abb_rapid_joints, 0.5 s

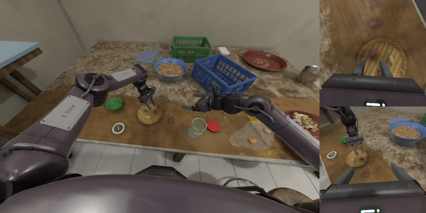R joints 30 61 -35 116 -45 -9 -112, 535 -130 216, 53 62 -58, 76 -65 0, 110. L joints 84 8 -121 35 -62 46 -173, 600 104 62, -19 -37 -91, -88 47 0, 42. Torso joints 365. Base. Head 5 52. Camera 130 6 669, 61 5 -79, 9 -100 0
T_ROB_R: MoveAbsJ [29.8,61.2,-34.9,116.4,-44.6,-8.5,-112.1], vmax, fine, tool0;
T_ROB_R: g_MoveTo 110.0;
T_ROB_L: MoveAbsJ [84.2,8.4,-120.6,35.1,-62.2,46.0,-172.8], vmax, fine, tool0;
T_ROB_L: g_MoveTo 41.9;
Set_torso [365.2];
Set_base [0.0,0.0,0.0];
Set_head [5.0,51.9];

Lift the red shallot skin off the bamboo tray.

T_ROB_L: MoveAbsJ [83.2,7.5,-121.3,34.3,-61.3,46.3,-172.6], vmax, fine, tool0;
Set_base [-0.2,0.0,0.0];
